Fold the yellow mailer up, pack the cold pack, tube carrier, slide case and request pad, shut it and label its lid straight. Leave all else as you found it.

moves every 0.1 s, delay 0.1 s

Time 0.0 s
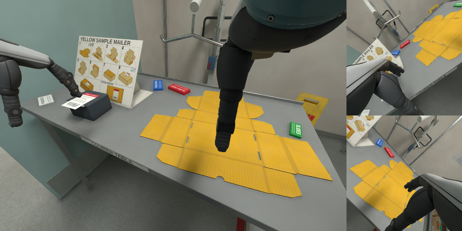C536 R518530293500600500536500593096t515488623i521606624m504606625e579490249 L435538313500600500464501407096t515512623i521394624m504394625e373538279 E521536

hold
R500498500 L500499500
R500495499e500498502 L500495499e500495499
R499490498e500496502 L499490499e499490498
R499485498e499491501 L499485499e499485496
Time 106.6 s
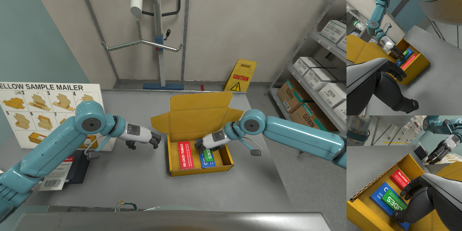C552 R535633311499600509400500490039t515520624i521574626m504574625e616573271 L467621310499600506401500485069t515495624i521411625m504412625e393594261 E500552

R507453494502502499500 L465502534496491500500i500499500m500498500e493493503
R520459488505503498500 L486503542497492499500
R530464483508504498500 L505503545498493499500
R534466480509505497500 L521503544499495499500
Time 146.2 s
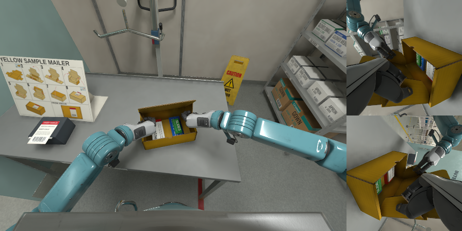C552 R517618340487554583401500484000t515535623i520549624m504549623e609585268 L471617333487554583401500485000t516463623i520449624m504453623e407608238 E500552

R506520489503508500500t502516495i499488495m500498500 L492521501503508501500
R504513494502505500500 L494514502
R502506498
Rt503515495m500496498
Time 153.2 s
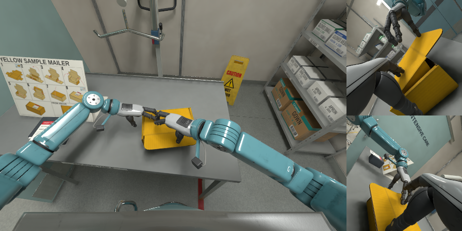C552 R491613318464589527429455555096t515490624i521599626m504604625e589602264 L468629342534593512407535489096t515510624i522397625m504396625e399591273 E500552

R494504498 Li500503501
Rt501500500
hold
hold
R501505499501499501500t501498499i500506498m500502500 L499497505i499501500
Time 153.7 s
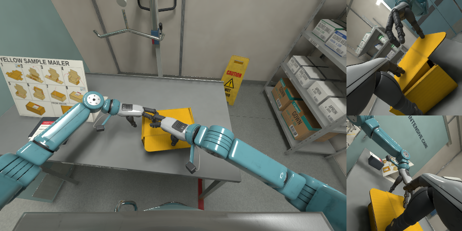C552 R489614317463589528430454554096t515490624i521599626m504604625e588603263 L468629342533594512407534489096t515510624i522398626m504396625e399591273 E500552

R502509498501499502500t501497499 L499493511501499500500
R503511498501499502500 L499493520502499501500i499499499
R503511498502499502500t501497499 L498495529502499502500i500495498
R503514498503500504500 L498498539503499503500
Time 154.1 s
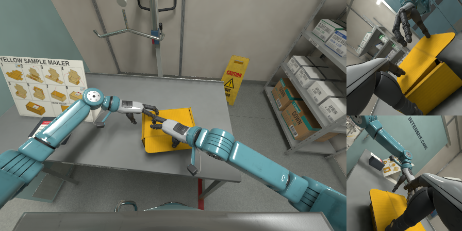C552 R490617317461587529430451552096t516489623i521602625m504605625e591603260 L467627348532594513407534489096t515510624i521402627m504396625e402589278 E500552

R503517500503500505500 L500500544503500505500
R503518502504500506500t500498499 L510503538502499508500
R503519505505500506500t500499499 L522505527500498510500
R502520506505500507500t501500499 L534508516499498514500
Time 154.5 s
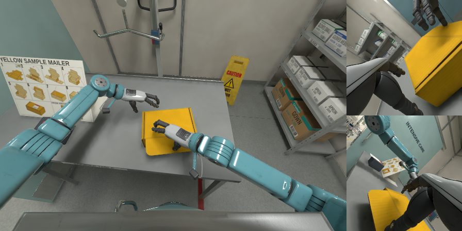C552 R491623317454583533434444549096t516488622i521602625m504606625e592604254 L469627364524596516404526489096t515510624i521401626m504396625e415583291 E500552

R502520505506500508500t500502500 L542510507499498516500
R504520501506500508500t497504501 L542510502499498515500
R504518497506500507500t496505501 L536509499499498513500
R502507502t497504501 L522508495499499508500
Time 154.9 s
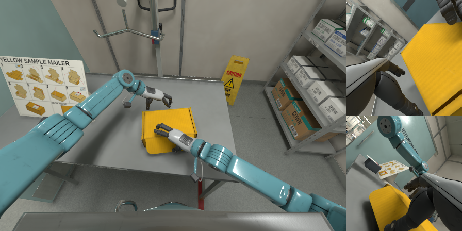C552 R492630318446575539440434545096t517491623i521602625m504606625e592606249 L485631367503599514401505486096t515510624i521401626m504396625e428579298 E500552

R498496509501500501500t500501500 L509507492e500501499
R496488512500500499500t502500500 Li501495498
R496485512500500498500t499502500 L500504495i502493498
R497483513500500497500t496503500 Li503493498
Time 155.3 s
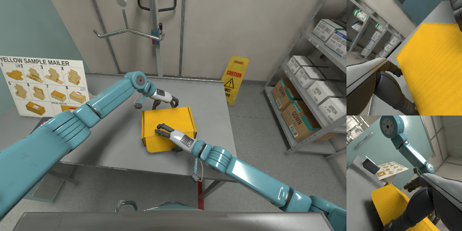C552 R492629320446574540440433544096t521490623i521603625m504606625e592605252 L489633365499599514401501485096t514510624i519401626m504396625e428579297 E500552

R497483513501500496500t494503500 Lt501500500i504493498
R496483512501500496500t492503500 Li504494498
R496483511502500495500t491503500 L501502497t502501500
R496484511503500493500 Li504497499
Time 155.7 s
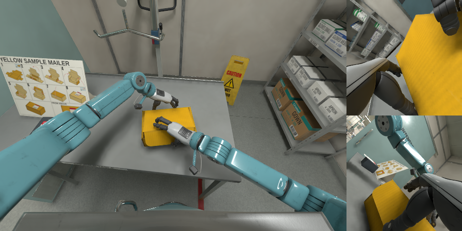C552 R490623324450577539437437545096t519491622i521603625m504606625e591604258 L488633365499599514401501485096t514509624i520396625m504396625e428580297 E500552

R495486512504501491500t492503500 Lt503501500
R494490514504501490500t493502500
R494494515504501490500
R497497511503501494500
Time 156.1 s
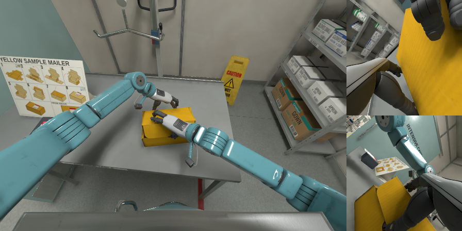C552 R489618329461581543430443543096t515492622i521603625m504606625e587603265 L489633365499599514401501485096t515510624i522395625m504396625e428580297 E500552

Li502498499
hold
Li502499499
hold
hold
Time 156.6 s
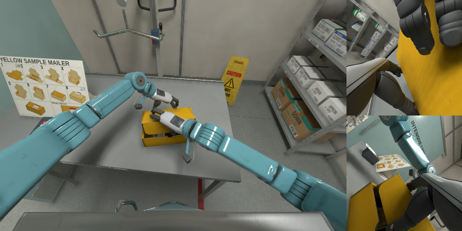C552 R488618331464582545428445543096t515493623i521603625m504606625e586603266 L489633365499599514401501485096t516510624i522397625m504396625e428580297 E500552

Rt497501500
Lt501500499
hold
Lt500500499
Lt499500500i501497498
Rt498501500 Lt499500501
